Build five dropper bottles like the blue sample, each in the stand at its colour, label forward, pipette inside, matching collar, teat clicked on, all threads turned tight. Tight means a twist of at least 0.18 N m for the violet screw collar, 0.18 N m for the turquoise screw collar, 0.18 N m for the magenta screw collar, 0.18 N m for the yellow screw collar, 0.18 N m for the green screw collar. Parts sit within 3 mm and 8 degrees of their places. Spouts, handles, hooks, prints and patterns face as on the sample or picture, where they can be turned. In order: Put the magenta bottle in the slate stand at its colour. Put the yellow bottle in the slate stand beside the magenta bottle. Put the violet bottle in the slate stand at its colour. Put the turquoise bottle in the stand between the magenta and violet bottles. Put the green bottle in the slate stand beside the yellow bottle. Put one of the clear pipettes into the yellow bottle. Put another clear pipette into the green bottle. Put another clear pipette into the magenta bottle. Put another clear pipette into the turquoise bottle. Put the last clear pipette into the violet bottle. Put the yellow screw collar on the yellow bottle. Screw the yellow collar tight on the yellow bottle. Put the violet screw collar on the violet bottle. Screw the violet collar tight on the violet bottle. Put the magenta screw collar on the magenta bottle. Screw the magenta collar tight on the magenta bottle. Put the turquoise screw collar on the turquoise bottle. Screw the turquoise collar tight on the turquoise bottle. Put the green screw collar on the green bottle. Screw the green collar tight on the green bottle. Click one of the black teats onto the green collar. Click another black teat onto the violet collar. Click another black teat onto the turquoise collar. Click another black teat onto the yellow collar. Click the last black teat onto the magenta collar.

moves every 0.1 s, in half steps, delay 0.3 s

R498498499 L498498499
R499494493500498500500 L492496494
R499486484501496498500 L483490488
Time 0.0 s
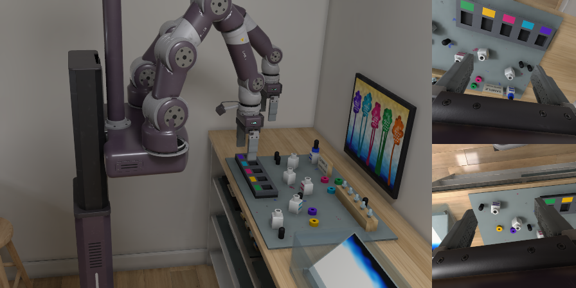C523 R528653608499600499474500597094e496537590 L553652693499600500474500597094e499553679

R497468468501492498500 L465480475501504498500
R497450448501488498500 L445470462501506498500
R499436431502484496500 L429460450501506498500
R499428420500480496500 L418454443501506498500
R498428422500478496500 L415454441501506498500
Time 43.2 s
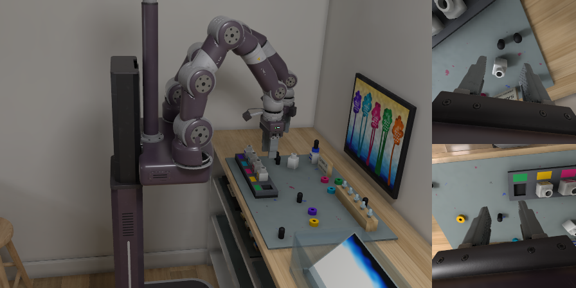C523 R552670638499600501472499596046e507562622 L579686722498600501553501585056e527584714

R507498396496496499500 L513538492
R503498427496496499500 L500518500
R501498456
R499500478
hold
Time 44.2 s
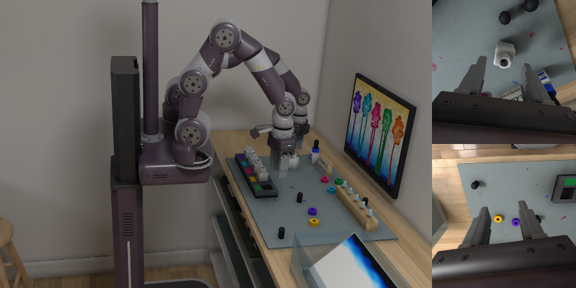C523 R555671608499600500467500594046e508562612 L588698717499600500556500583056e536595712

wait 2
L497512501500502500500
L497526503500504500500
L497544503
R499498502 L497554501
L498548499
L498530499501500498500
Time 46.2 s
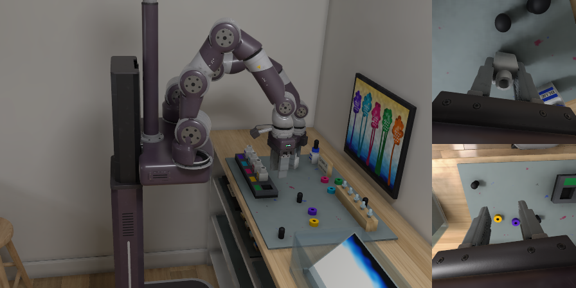C523 R555670609499600500467500594046e508562612 L588711718499600500557500582035e540603713

L481440470500466500500
L469444449500442500500
L458456432500422500500
L454470422498410499500
L451480417497404501500
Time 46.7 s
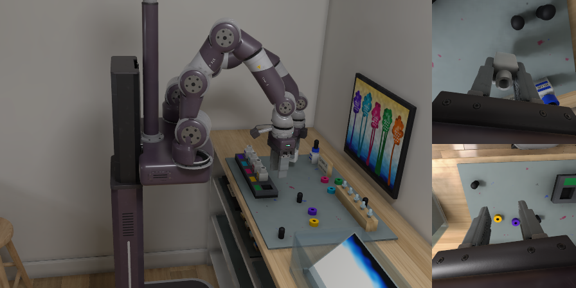C523 R555670609499600500467500594046e508562612 L584699711500600501535499594034e534593709

L451486417497404501500
L451486417497402501500
L451486417498402499500
L451486419498404499500
L451488419497404501500
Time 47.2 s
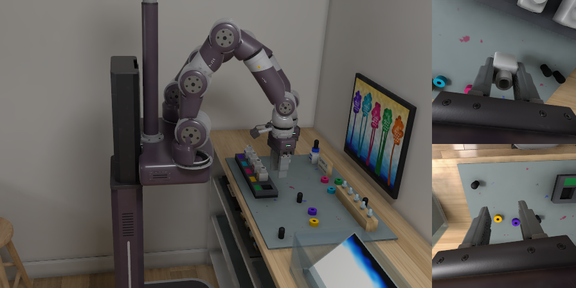C523 R555670608499600500467500594046e508562612 L572694690500600501452499588034e526585697

L451490419497404501500
L454500422499406502500
L454512426500412500500
L465530443498432499500
L476544462498454499500
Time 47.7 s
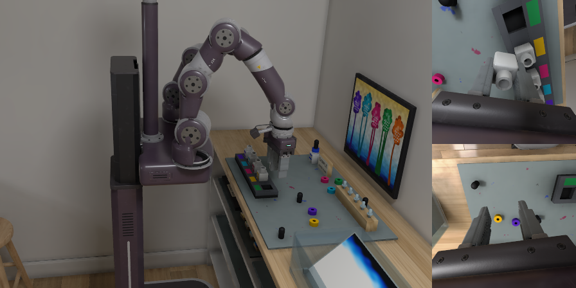C523 R555670608499600500467500594046e508562612 L560691669500600501402499519034e518581686

L486546480498476499500
L494538494498492499500
L498520499
L497506501
hold
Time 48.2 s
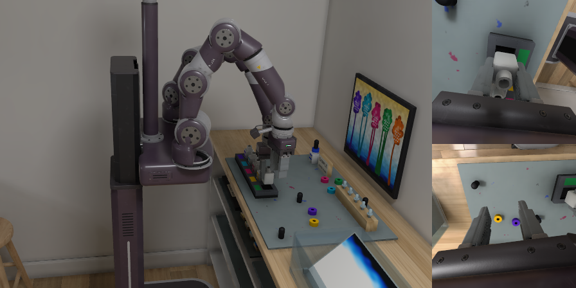C523 R555670608499600500467500594046e508562612 L555701659500600501402500482034e520587678

hold
hold
L497502501
L497508501
L497510501
L499510502
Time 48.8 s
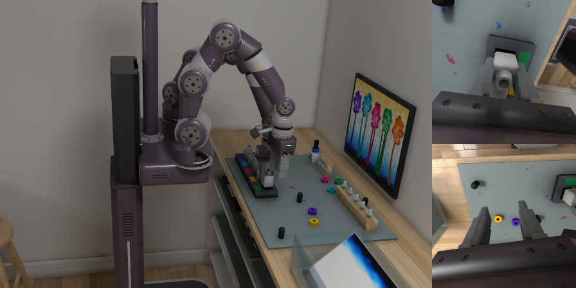C523 R555670608499600500467500594046e508562612 L555702659500600501402500482034e520587678

L499510502
L497510501
L497510501
L497510501
L497510501
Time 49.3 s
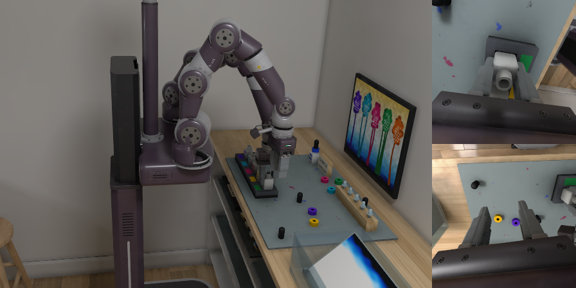C523 R555670608499600500467500594046e508562612 L555706659500600501402500482034e521589678

L497508501
L497504501
hold
hold
L497498501
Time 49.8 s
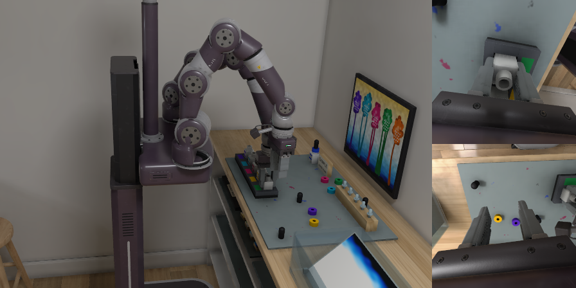C523 R555670608499600500467500594046e508562612 L555708659500600500402500482034e523591677

hold
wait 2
L497498501500500500512
L499500502
hold
L497486501
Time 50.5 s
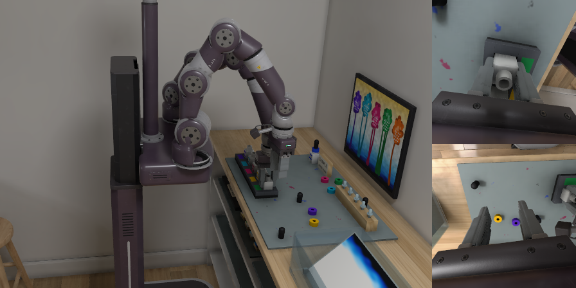C523 R555670608499600500467500594046e508562612 L555708659500600501402500482040e523591677

L497466501
L497432501
L497402501
L497384501
L496384505
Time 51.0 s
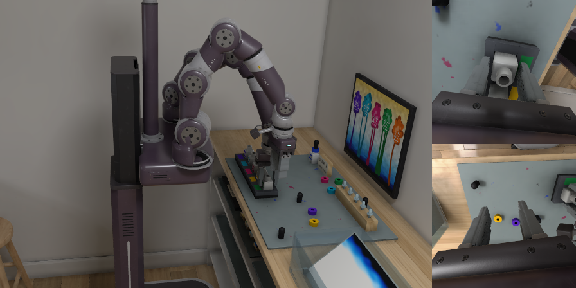C523 R555671608499600500467500594046e508562612 L555704659500600501402500482046e520587679

L490398522499512502500
R499500502500500500484 L480420544501524503500
R509502510 L467448575502540501500
R525508520501500498500 L455470603502556501500
R550516537501500496500 L448486617501564503500
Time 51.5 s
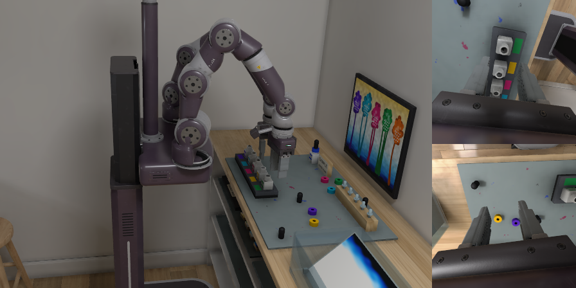C523 R555671608499600500467500594046e508562612 L554676662500600500401500488046e507571688

R574526554502502494500 L446496621501566503500
R592534565503502492500 L448500622502566501500
R601536568503502491500 L446500621502566501500
R605536569503502491500 L446498621502566501500
R602534571503502491500 L446500621504566501500e465488532
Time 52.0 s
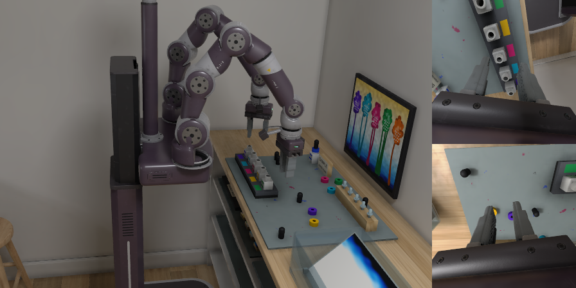C523 R565674615501600501468499595030e518565615 L544670686500600500406500533046e495564700

R602534570503502491500 L444500620504566501500e473488529
R603536569503502491500 L444500620504566501500
R603536569503502491500 L446500621504568501500
R603534569504502489500 L444498620504568501500
R599532567504502489500 L444498620504566501500
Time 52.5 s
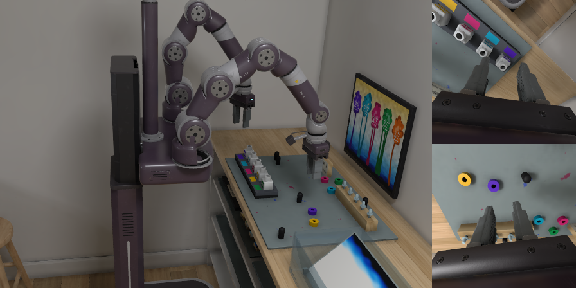C523 R593684634507600502470500595030e539579623 L530670718500600499441501581046e484561710

R591530560501502490500 L447500619504564501500
R570524546 L450500610504560501500
R544514531502500494500 L456498595504554501500
R521504512 L465498568504540501500
L476498543504524501500
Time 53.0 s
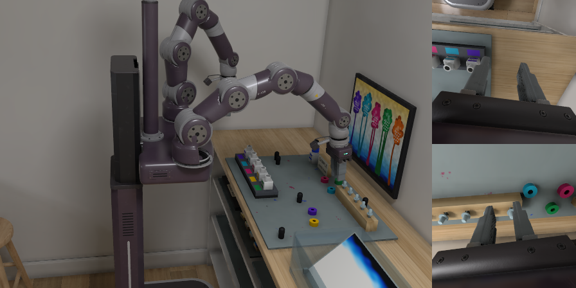C523 R619694651513599504471500596030e554600633 L516670749500600498498502600046e482561718

R501498498 L488498521504512501500
hold
hold
hold
hold
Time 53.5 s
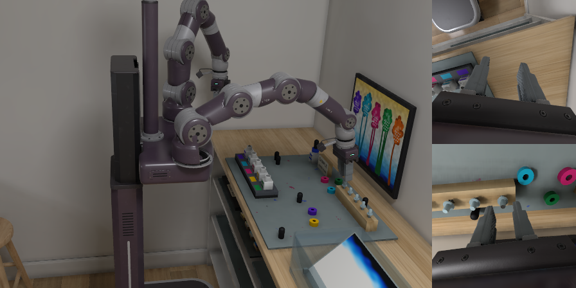C523 R625696655515599504471500596030e557607635 L509670765500600499529501596046e482562725

hold
R499496497
R499496496 L499498497
hold
hold
hold
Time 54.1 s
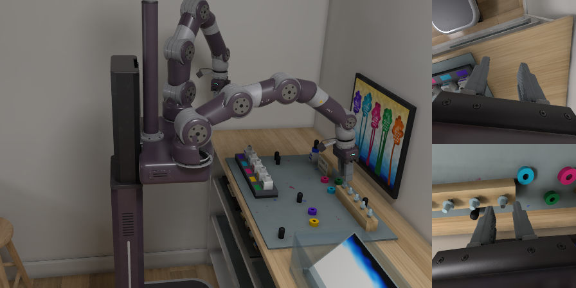C523 R625696655516599505471500596030e557606635 L509670765500600500529500596046e482562725

R499512497 Le496512492
R497524497
R497528497
R499520497
R498514499
R498504499
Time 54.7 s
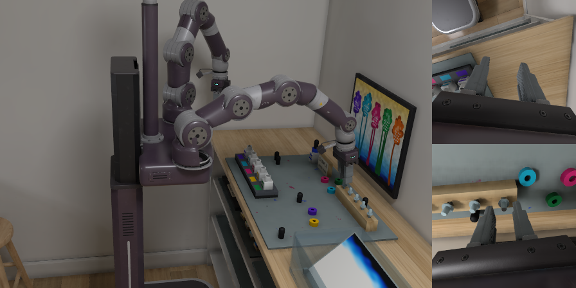C523 R625700655516599505471500596030e558610635 L509670765500600500529500596046e481563724

hold
R499498497500500500478
hold
hold
hold
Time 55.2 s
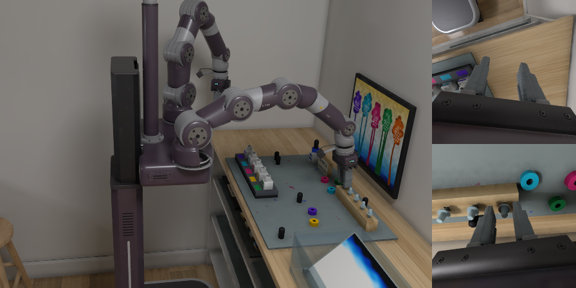C523 R625702655516599505471500596030e558611635 L509670765500600500529500596046e481563724

hold
R498498499501500498497
hold
hold
hold
R498482499
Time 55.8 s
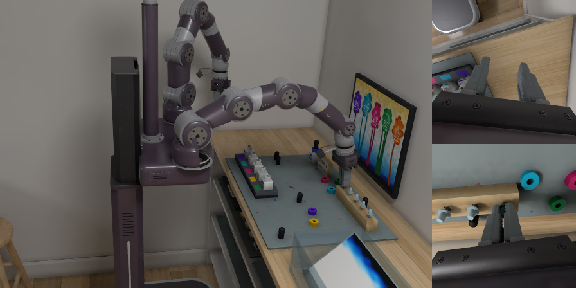C523 R625702655516599505471500596009e558611635 L509670765500600500529500596046e481563724

R498464499
R496438499
R492420499
R468420506
R440436515499502502500
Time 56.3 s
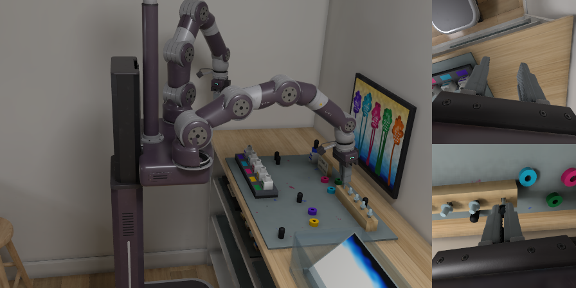C523 R625695655516599505471500596009e556606635 L509670765500600500529500596046e481563724

R408460525
R387480530499504502500
R379492531
R376496532501502503500
R376498532501502503500
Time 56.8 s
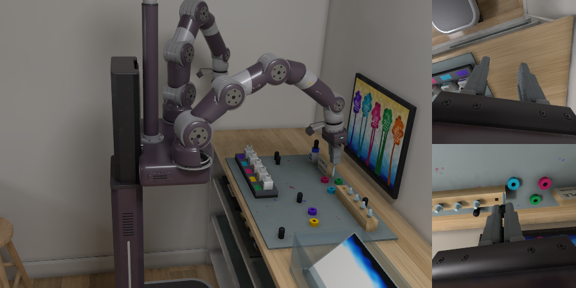C523 R611682659517599504473500596009e547591635 L509670765499600500529500596046e481563724

R374498531499504502500
R374498531
R376498532501502503500
R383500530501502503500
R393502526501502503500
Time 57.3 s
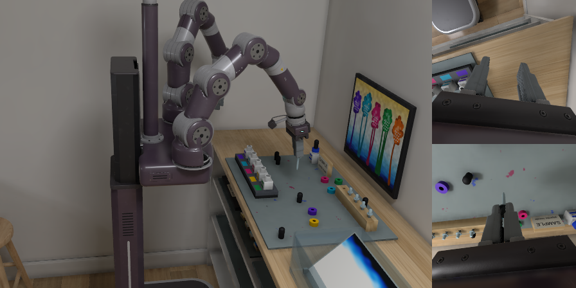C523 R576681668517598503476501597009e524575639 L509670765499600500529501596046e482563724

R419504518499502502500
R451506512
R477504505
R492502499501500503500
R496500499
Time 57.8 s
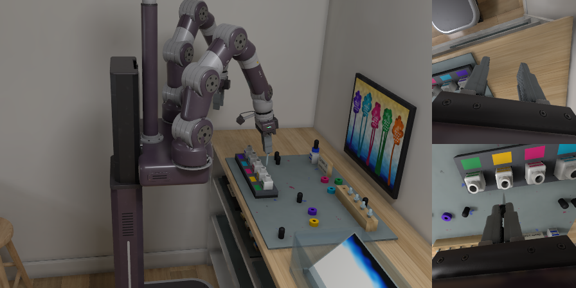C523 R553681674518598503478501598009e512571641 L509670765500600500529500596046e482563724

hold
R499500497
R499510497
R496524499
R498536499
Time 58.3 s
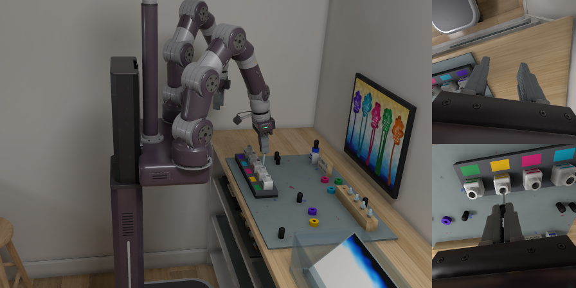C523 R552681675517599503478501598009e512571641 L509670765500600500529500596046e482563724

R499544497
R499548497
R499544497
R498532499
R499518497
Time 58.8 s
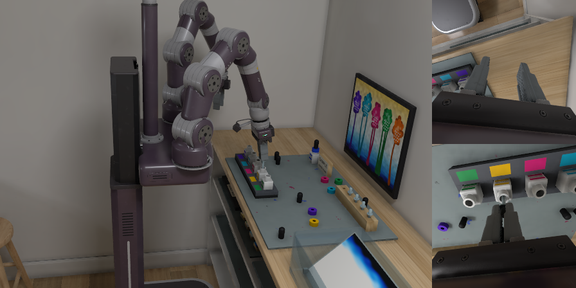C523 R552690674516599503478501598009e515574644 L509670765500600500529500596046e482563724

R499508497
hold
hold
R501500498502500501513
hold
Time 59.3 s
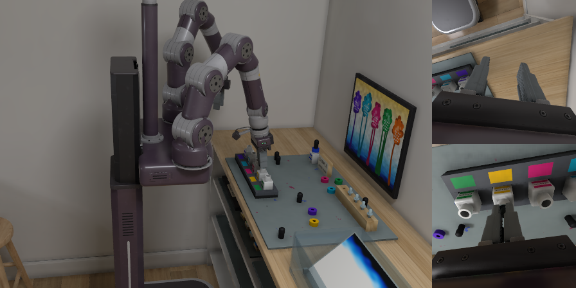C523 R551696674516599503478501598009e518579648 L509670765500600500529500596046e482563724

R498498499500500500500
R498498499
R499490497
R499478497
R508468494
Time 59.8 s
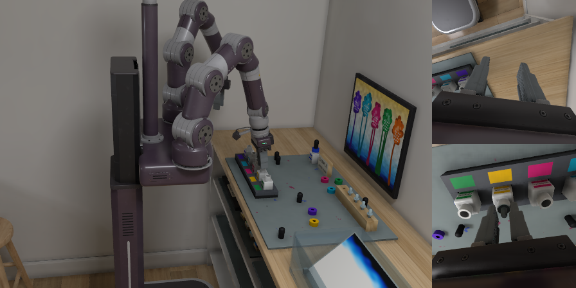C523 R551697675516599503478500598022e519579648 L509670765500600500529500596046e482563724

R524464485
R552470474500502500508
R582484461
R602498453
R609508452
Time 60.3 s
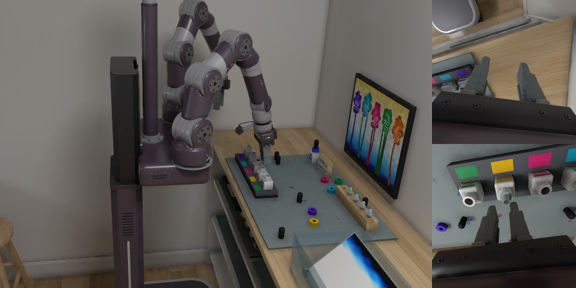C523 R557689672516599504478500598030e519575643 L509670765500600500529500596046e482563724

R609512450
R610512448499502497500
R612512449
R612512449499502497500
R610512448
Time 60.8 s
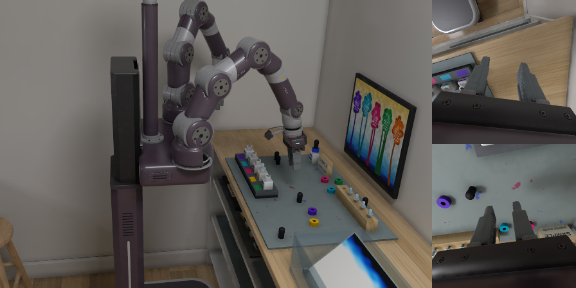C523 R582691662515599504479500598030e531580639 L509670765500600500529500596046e481563724

R609512450
R607512451501502498500
R599510455
R579508462499502497500
R554506475
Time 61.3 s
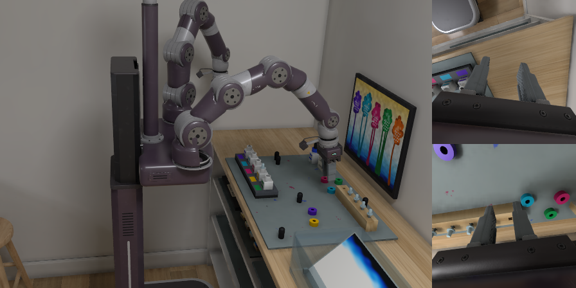C523 R614695648515599504480499598030e551596631 L509670765500600500529500596046e481563724

R531504485
hold
hold
hold
hold
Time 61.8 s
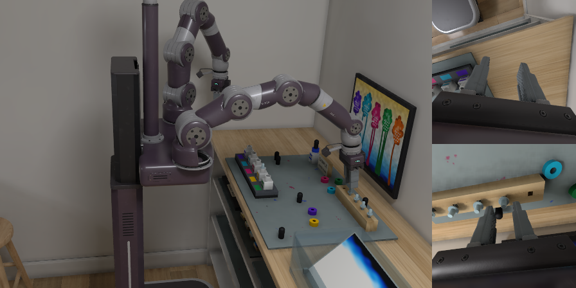C523 R627696642515599503481500598030e558606628 L509670765500600500529500596046e481563724

R499498497
R498504499
R498518499
R498526499
R500526500
R498518499
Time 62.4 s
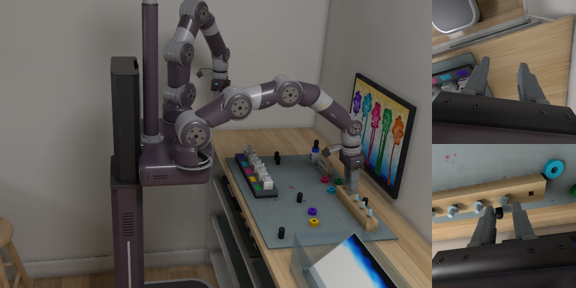C523 R627698642516599503481500598030e558608628 L509670765500600500529500596046e481563724

hold
hold
hold
R498498499501500498478
hold
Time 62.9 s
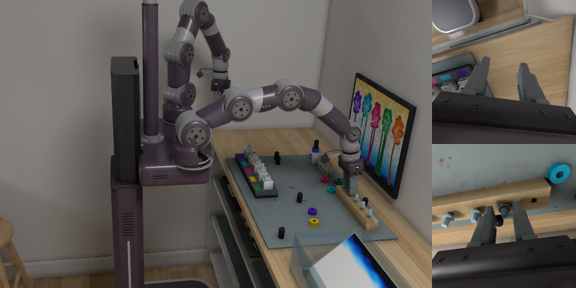C523 R627702642516599503481500598030e559610629 L509670765500600500529500596046e481563724

R498498499500500500500
hold
hold
R499498497500500500497
hold
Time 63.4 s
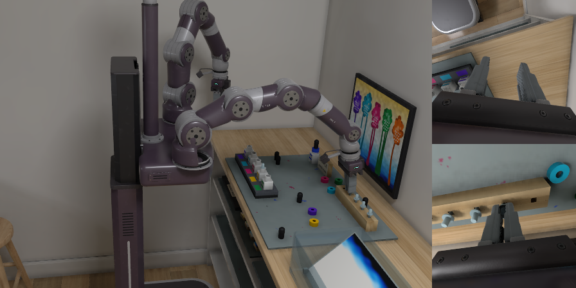C523 R627702642516599503481500598009e559610629 L509670765500600500529500596046e481563724

hold
R499484497
R498464499
R498438499
R492422499
R469424504500504500500
R443438511500508500500
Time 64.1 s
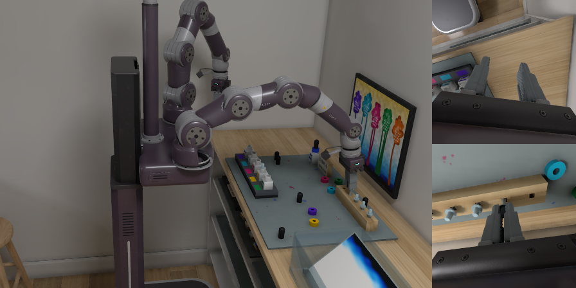C523 R627695642516599503481500598009e558606628 L509670765500600500529500596046e481563724

R412458520500510500500
R389478524499514502500
R378490526499516502500
R376496526501516503500
R376498526501516503500
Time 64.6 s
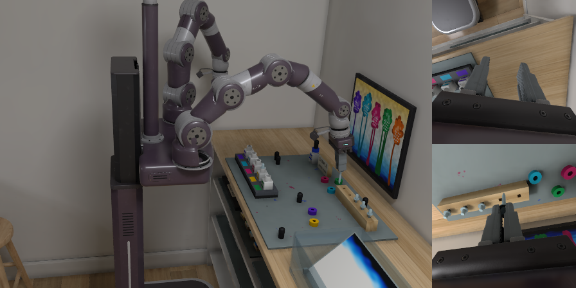C523 R610682646517598502488500599009e544586630 L509670765499600500529500596046e481563724

R377500524499514502500
R377500524499514502500
R376498526501516503500
R383500524501516503500
R395502522501514503500
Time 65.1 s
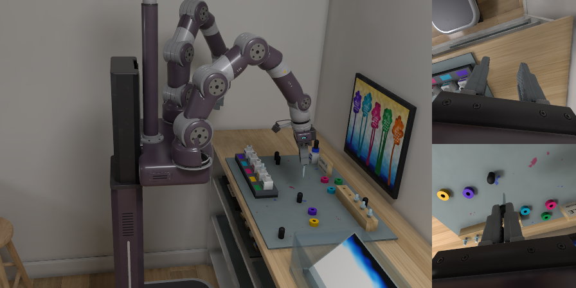C523 R579681653518598499502501600009e525574633 L509670765499600500529501596046e482563724

R423504515501510503500
R450506508
R475504504
R491502501
R498500499499502502500
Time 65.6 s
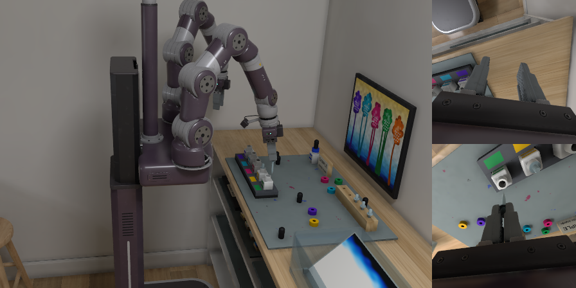C523 R556681658518598497513500599009e512569634 L509670765500600500529500596046e482563724

hold
hold
hold
hold
R499510497e510502508
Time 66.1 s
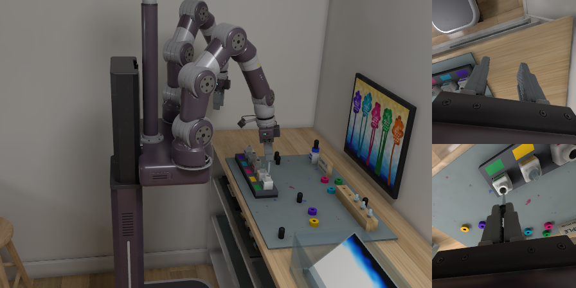C523 R555681658517599497514501599009e512569634 L509670765500600500529500596046e482563724

R499524497e517508512
R498538499e523518519 L499500497
R498546499e525526520
R498546499e527526520
R499544497
R499532497
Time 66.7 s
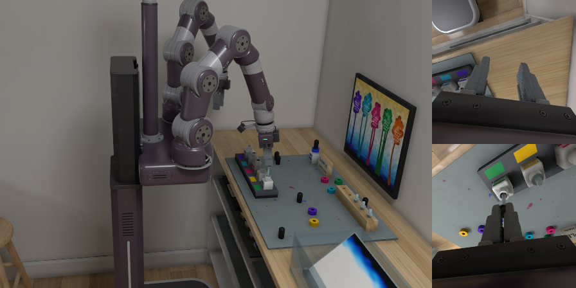C523 R554688658516599497514501599009e515571636 L509671765500600500529500596046e482563724

R499518497
R498508499
hold
R499500497
hold
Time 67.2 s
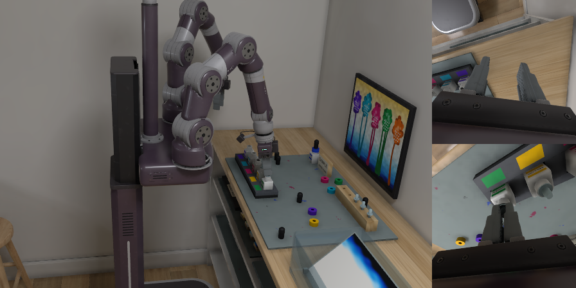C523 R554696658517599497514501599009e520577641 L509670765500600500529500596046e482563724

R499500497502500501513
hold
hold
hold
R498496499
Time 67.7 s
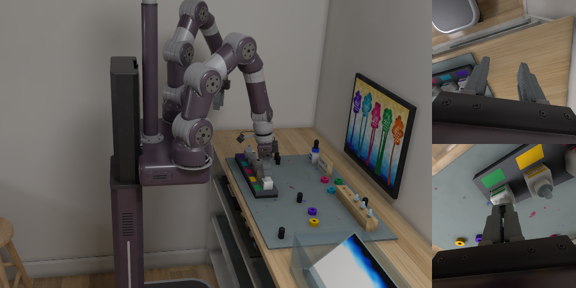C523 R554697658516599498513500599022e521577641 L509671765500600500529500596046e482563724

R498484499
R501472496
R516468491500498500500
R535470485500496500508
R564480474500494500500
R591492465498492499500
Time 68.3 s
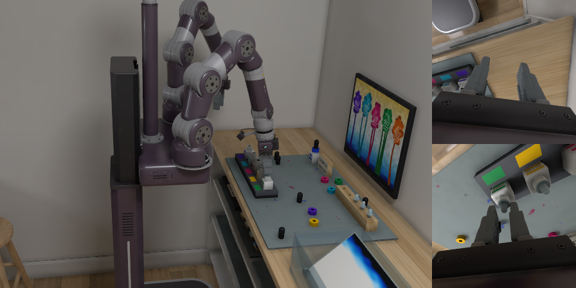C523 R555693658517599498513500599022e519575639 L509670765500600500529500596046e482563724

R606504459498490499500
R611508457500490500500
R609510456501490498500
R609510456499490497500
R609510456499490497500
